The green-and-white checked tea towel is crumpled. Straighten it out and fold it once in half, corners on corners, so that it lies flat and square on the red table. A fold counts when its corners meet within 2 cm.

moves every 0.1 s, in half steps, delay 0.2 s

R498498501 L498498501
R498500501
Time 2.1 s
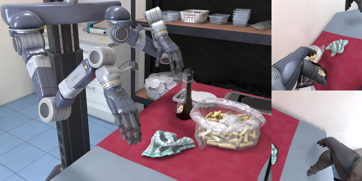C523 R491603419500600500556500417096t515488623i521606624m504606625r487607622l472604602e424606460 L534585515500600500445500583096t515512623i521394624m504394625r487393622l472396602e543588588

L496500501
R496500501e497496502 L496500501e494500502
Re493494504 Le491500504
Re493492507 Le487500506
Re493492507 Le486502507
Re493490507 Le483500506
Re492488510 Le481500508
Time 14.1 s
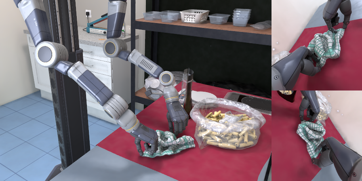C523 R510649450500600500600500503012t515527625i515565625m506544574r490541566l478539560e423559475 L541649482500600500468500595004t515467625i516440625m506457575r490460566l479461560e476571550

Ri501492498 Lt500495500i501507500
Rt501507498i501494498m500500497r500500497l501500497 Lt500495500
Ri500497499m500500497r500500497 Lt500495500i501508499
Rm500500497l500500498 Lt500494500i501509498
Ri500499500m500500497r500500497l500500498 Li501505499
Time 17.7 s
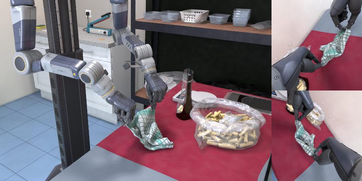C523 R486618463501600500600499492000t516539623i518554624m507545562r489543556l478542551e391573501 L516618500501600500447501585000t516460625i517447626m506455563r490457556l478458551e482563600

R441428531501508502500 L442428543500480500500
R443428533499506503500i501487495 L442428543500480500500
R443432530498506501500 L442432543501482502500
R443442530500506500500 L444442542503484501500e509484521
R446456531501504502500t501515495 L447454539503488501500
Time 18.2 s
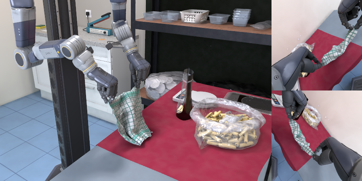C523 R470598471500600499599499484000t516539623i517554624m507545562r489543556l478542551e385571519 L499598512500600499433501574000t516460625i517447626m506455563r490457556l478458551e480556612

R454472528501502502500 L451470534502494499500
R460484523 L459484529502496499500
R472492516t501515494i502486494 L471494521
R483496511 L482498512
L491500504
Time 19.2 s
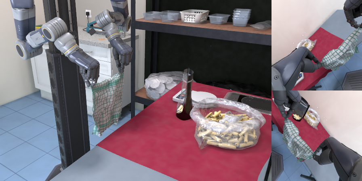C523 R456589479500600500598500481000t516540624i516554625m507545562r489543556l478542551e381567533 L485589523500600500427500568000t516460625i517447626m506455563r490457556l478458551e484551617

hold
L499502498
hold
hold
hold
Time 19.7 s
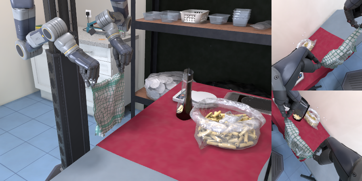C523 R456589479500600500598500481000t516540624i516554625m507545562r489543556l478542551e381567533 L485589522500600500427500568000t516460625i517447626m506455563r490457556l478458551e483551616

hold
hold
hold
hold
hold
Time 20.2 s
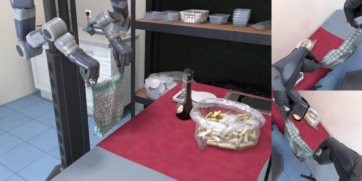C523 R456589479500600500598500481000t516540624i516554625m507545562r489543556l478542551e381567533 L485589522500600500427500568000t516460625i517447626m506455563r490457556l478458551e483551616

hold
hold
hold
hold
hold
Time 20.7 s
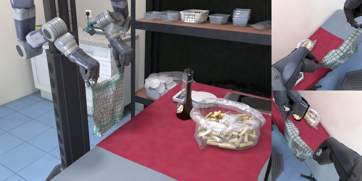C523 R456589479500600500598500481000t516540624i516554625m507545562r489543556l478542551e381567533 L485589522500600500427500568000t516460625i517447626m506455563r490457556l478458551e483551616

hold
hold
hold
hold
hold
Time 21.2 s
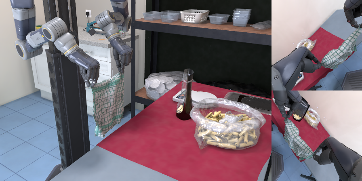C523 R456589479500600500598500481000t516540624i516554625m507545562r489543556l478542551e381567533 L485589522500600500427500568000t516460625i517447626m506455563r490457556l478458551e483551616

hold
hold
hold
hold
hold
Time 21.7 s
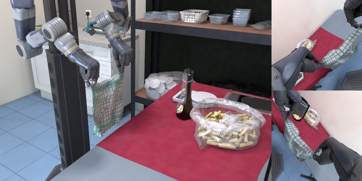C523 R456589479500600500598500481000t516540624i516554625m507545562r489543556l478542551e381567533 L485589522500600500427500568000t516460625i517447626m506455563r490457556l478458551e483551616

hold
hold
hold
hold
R499508498 L498506501
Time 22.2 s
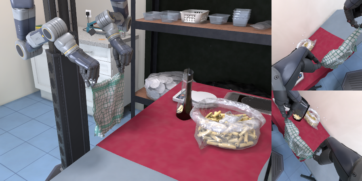C523 R456589479500600500598500481000t516540624i516554625m507545562r489543556l478542551e381567533 L485589522500600500427500568000t516460625i517447626m506455563r490457556l478458551e483551616

R499518498 L500516500
R499532498 L503532501
R499544496 L503544501
R503554491 L506556498
R510562489499502498500 L512562492497500499500e504500499
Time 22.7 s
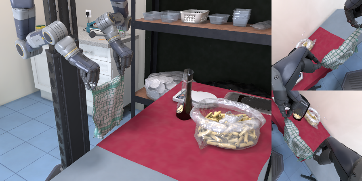C523 R456594479500600500598500481000t516540624i516554625m507545562r489543556l478542551e381566535 L485595522500600500427500568000t516460625i517447626m506455563r490457556l478458551e483550618

R518564484499502496500 L520562487496500498500
R530560476498500494500 L532560479495500496500
R541556468496502491500 L544556472493500493500
R552554463496502486500 L552554463492500491500
R559554459496502483500 L559554462491500489500
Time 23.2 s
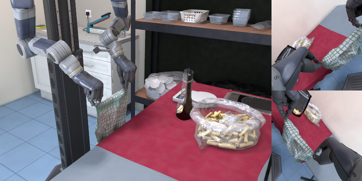C523 R462611474503600499598497480000t516540624i516554625m507545562r489543556l478542551e382568531 L491612519503600497427504568000t516460625i517447626m506455563r490457556l478458551e483553615

R563554457496502483500 L562554460487500487500
R564552456495502482500 L565554457486500485500e497526466
R565552457494504480500 L565552457486500485500e498530461
R567552456494504480500 L564550456486500485500
R568548458494502480500 L565548457487500487500
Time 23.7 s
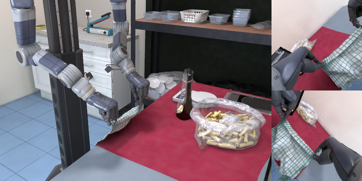C523 R479627462518598496596481478000t516540624i516554625m507545562r489543556l478542551e387572515 L509627507514598487428519567000t516460625i517447626m506455563r490457556l478458551e481560606

R562540460496502483500 L562542460490500488500
R559536462497502485500 L559536462490500488500
R555530464496502486500 L554530465491500489500
R549526466496504491500e553486446 L550526467493500493500
R547522467497502492500e570484468 L549522468493500493500
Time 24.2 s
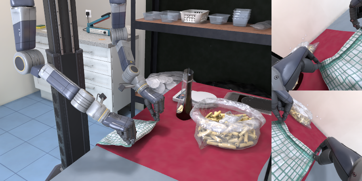C523 R498639450533594492591466477000t516540624i516554625m507545562r489543556l478542551e396572493 L527639495525594477432534565000t516460625i517447626m506455563r490457556l478458551e478568592

R550520470496500491500e581482478 L548520471493500493500
R545518473496500491500 L544520472494500494500
R533514481498502494500 L531514478497500495500
R520508490498502497500 L517508489498500497500
L505502497
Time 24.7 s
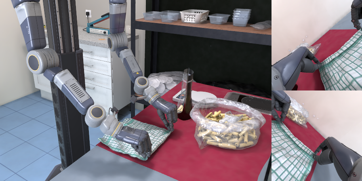C523 R511646441540591490588459476000t516540624i516554625m507545562r489543556l478542551e416566486 L541646486530591472434541562000t516460625i517447626m506455563r490457556l478458551e478572577

R498498501499500498500
L498496501
hold
hold
hold
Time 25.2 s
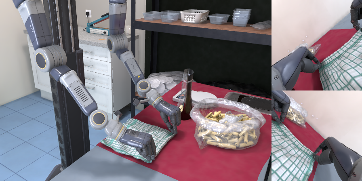C523 R513647440541590489587457476000t515540624i516554625m507545562r489543556l478542551e419565485 L542647485531591471434542562000t516460625i517447626m506455563r490457556l478458551e478572576

R503496498 L503498498
R508496495 L508496495
R512494492 L512494492
R512492490 L513492491
R506488494501500502500 L509488496
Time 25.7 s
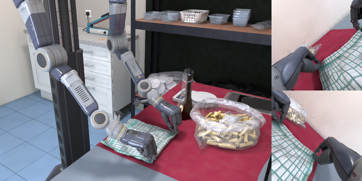C523 R514646439541591489587457476000t515540624i516554625m507545562r489543556l478542551e421563483 L544646484531591471434542562000t516460625i517447626m506455563r490457556l478458551e477572574

R497482499 L498482501501500502500
R482476509501498504500 L485474510504500502500
R474468515500498507500 L475468516504500502500
R469468522502500506500 L468470521505500504500
R467472526504498507500 L464474521506502506500
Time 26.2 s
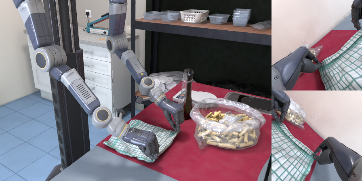C523 R514642439538592489589460477000t516540624i516554625m507545562r489543556l478542551e412567484 L544642484529592473433540563000t516460625i517447626m506455563r490457556l478458551e477571578

R465474527503498508500 L460478523507502507500
R465476527503498508500e452510515 L461478525507500507500e502488539
R455480534505498511500 L451482532508502509500
R438488540505498516500 L438488540510502512500
R429500544505498518500 L430498546512502514500
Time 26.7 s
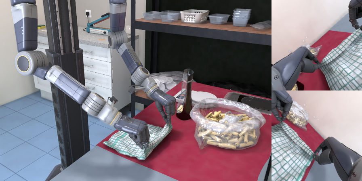C523 R504635446532594492592467478000t516540624i516554625m507545562r489543556l478542551e397571489 L533635491524595478432532566000t516460625i517447626m506455563r490457556l478458551e478568591

R430512546505496518500 L428510547510502512500
R434522541504496517500 L433522544512502511500
R439528538503496515500 L440528539512502511500
R448526534502496513500 L449526531508500509500
R459522529502498511500 L458522527507500507500
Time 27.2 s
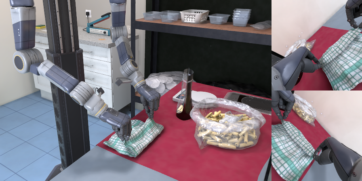C523 R485637458517599496596483479000t516540624i516554625m507545562r489543556l478542551e389573507 L514637503512599488430517570000t516460625i517447626m506455563r490457556l478458551e479563601

R470516520503498508500 L468516521506502506500
R482510512 L480510513505502504500
R490506507499500503500 L490506507
Le507500500
hold
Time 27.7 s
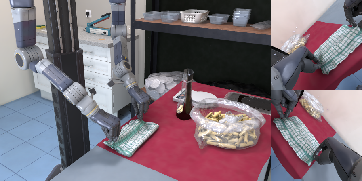C523 R476642464510600498598490481000t516540624i516554625m507545562r489543556l478542551e388572513 L505642509506600494430509571000t516460625i517447626m506455563r490457556l478458551e479562603

hold
hold
R497500502 L498498501
R493500504501500502500 L495500503501500502500
R488502508501500504500 L490502507502500503500
R482506509502500506500 L482506509505500504500
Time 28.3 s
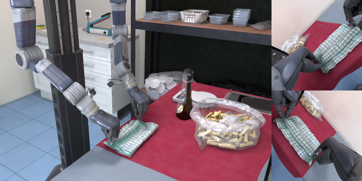C523 R476643464509600498598491481000t516540624i516554625m507545562r489543556l478542551e387572513 L505643509506600494430509571000t516460625i517447626m506455563r490457556l478458551e480562603

R479512511503500508500 L479510511506500506500
R483516511503500508500 L484516508506500506500
R490518507500500507500 L492518505505500504500
R495514503501500504500 L497514502502500503500
R498508501499500503500 L498510501502500503500
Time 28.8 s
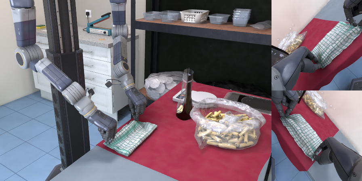C523 R472646466502600500598498480000t516540624i516554625m507545562r489543556l478542551e387572515 L501646511502600499430502571000t516460625i517447626m506455563r490457556l478458551e480562602

R498504501
hold
hold
R501496502503502505500 L500496500504498502500
R501490502504502514500 L500490500510498508500
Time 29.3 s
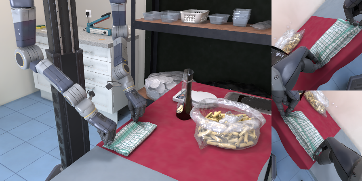C523 R471648466500600499598500480000t516540624i516554625m507545562r489543556l478542551e387572514 L501648512500600500430500571000t516460625i517447626m506455563r490457556l478458551e480563602

R500484500504504521500 L502484499514498515500
R499480498508506526500 L501482497519496521500
R499478498507506529500 L501480497521496522500
R501480497507506529500 L499480498521498522500
R500484500506506524500 L499484498516498518500
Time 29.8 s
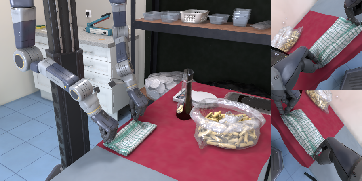C523 R471644466483598505596518477000t516540624i516554625m507545562r489543556l478542551e390573505 L501644512487598512429482568000t516460625i517447626m506455563r490457556l478458551e482565597

R498488501504504517500 L499488498512498511500
L498492501
R498498501501500502500 L497496502501500502500
hold
hold
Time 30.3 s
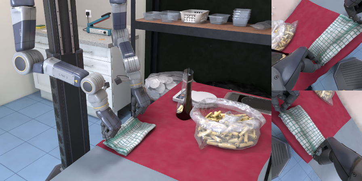C523 R470641466467594509591534475000t516540624i516554625m507545562r489543556l478542551e393572497 L500641511475594523431466564000t515460625i517447626m506455563r490457556l478458551e481567593

L500500500
hold
hold
hold
hold
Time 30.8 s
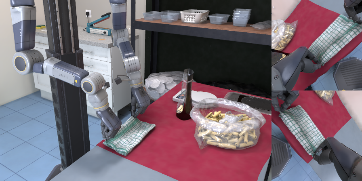C523 R470641466467594509591534475000t516540624i516554625m507545562r489543556l478542551e393572497 L500641511475594523431466564000t515460625i517447626m506455563r490457556l478458551e481567593

R505486497499500498500 L506486498499500498500
R514472488498500497500 L514470493498500497500
R526456481497500492500 L526456485494500494500
R536446474498500489500 L538448478493500493500
R546452468497500488500 L546454472492500491500
R549470466496500486500 L550470470491500489500
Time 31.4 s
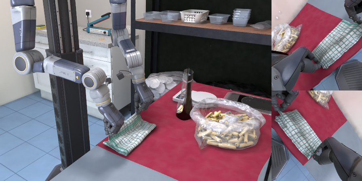C523 R476632462472596508592529474000t516540624i516554625m507545562r489543556l478542551e395572493 L506632508479596519430471565000t516460625i517447626m506455563r490457556l478458551e480568592

R537504473498500489500 L541504475492500491500
R523532485 L523532485
R500546500501500502500 L500546500503500501500
R479548516501500509500 L479548516507500507500
R461540528503500515500 L461540525510500512500e510498505
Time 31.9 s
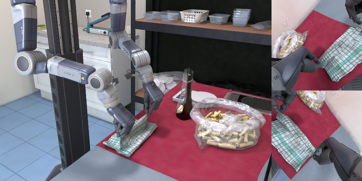C523 R485635456478597507594523474000t516540624i516554625m507545562r489543556l478542551e399570486 L515635503483597516429477566000t516460625i517447626m506455563r490457556l478458551e479569586

R453532533505502518500 L453532531513500513500
R454526532505502516500 L455526530512500511500
R461520525502500511500 L463520524508500509500
R475518516500498500500 L477518515500500500500
R487518509497500492500 L488518508493500493500
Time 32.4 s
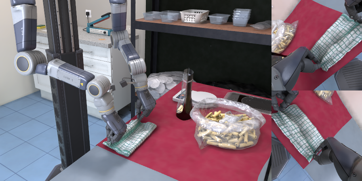C523 R473644464465593510590536474000t516540624i516554625m507545562r489543556l478542551e397571491 L504644510473593525432463563000t515460625i517447626m506455563r490457556l478458551e481569588

R493514504497500488500 L495514503491500489500
R498508501496500486500 L496508501492500491500
R500504500 L497504499494500494500
hold
hold
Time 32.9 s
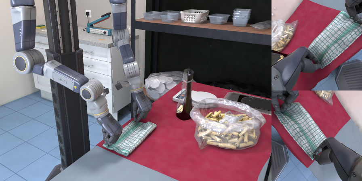C523 R472647465473596507592528474000t516540624i516554625m507545562r489543556l478542551e393572497 L502647510480596519430472565000t515460625i517447626m506455563r490457556l478458551e482567592

hold
hold
hold
R495498503498500494500 L498498504495500496500
R493496504497500488500t501514495i502487495 L494498506492500491500
R490496507495500482500t501512496i502488496 L490498507488500486500t501484494i502515494m500501503r500501502l500501501
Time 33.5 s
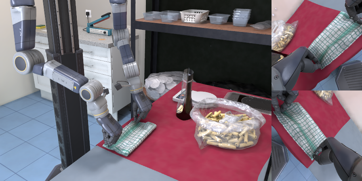C523 R472647465474596507593527474000t516540624i516554625m507545562r489543556l478542551e392572499 L503647510480596518429473566000t515460625i517447626m506455563r490457556l478458551e482567593

R489498505494500480500t501511496i502489496 L490496507485500484500t500494497i500506497m500501506r500501504l501502505
R489500505495500482500t500508497i501493497m500500502r500499502l500499501 L491498508486500485500t500504499i499495500m500502508r500504507
R491500504495500484500t500500499i500501499m500499507r501496504l500499503 L493502507488500489500t500502499i500499499m500501508r500502507l500501503
R491502501494500487500t499494500i499506500m499499507r501498508l501497506 L493504504492500491500t500508500i499493499m500501504l500500502
R491502501495500489500t500493501i499506501m499499508r500499507l501498507 L493502504493500493500t500505500i500496500m500500502r500499503l500500502
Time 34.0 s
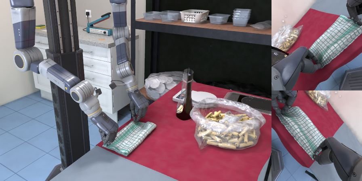C523 R470647466490599503596510473000t515540624i516555625m507545564r490542557l478541552e388572511 L501647512493600507427490568000t515461624i516445626m506457570r490460562l479461555e482564600

R491500501497500492500t500491501i499508501 L493500507494500494500t500507500i499493500m500499501r500500502
R492500503498500494500m500499503r500500502 L493498507495500496500l500500502
R492494503498500494500t500495500i500505500m500500502r500500501 L493494504495500496500t500505500i499494500
R493486504t500497500 L493488504t500504500
R492472503t500495500i500505500 L495472508499500498500t500505500i500494500l501500501
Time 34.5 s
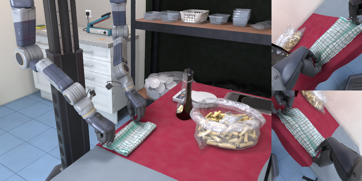C523 R469648466499600500596501473008t515530624i515563625m506543573r490540565l479539559e386572517 L500647513499600501427498568008t515470624i515437625m506456574r490460566l478461558e481562602

R491456501e501496528 L497456509i500496500
R487442499t500494500i499506500 L497440509t500506500i500494500
R484430498t500496500i499504500 L495430515e510478529
R484424498t500493500i500507500 L496424519t500507500i500493500e512474533
R483426497t500496500i500503500 L498426518t500504500i500496500
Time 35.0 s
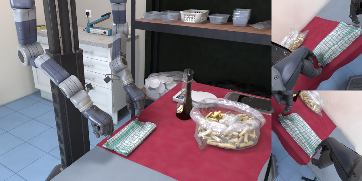C523 R466636466500600500596500473019t515523624i515571625m506544574r490540566l479539559e386570524 L499636515500600500427500568019t515477624i515429625m506456574r490460566l479461559e482558609

R486442497t500495500i500505500 L499444513t500505500i500496500
R490462499 L498462508
R494482499 L498480504i500498500
hold
hold
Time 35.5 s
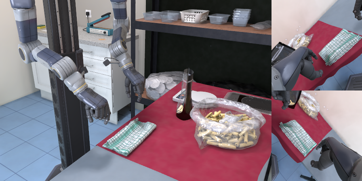C523 R463620465500600500596500473029t515517624i515577625m506544574r490540566l479539559e386569527 L499620518500600500427500568029t515484624i515423625m506456574r490460566l479461559e482554614

hold
R503508501t500505500i500496500 L501510497t501495500i500504500
R508520502t500513500i500488500 L504520495t501488500i500512500
R514532500i500488500 L507532488t500488500
R519542500t500501500i500498500 L508542483t500499500i500502500
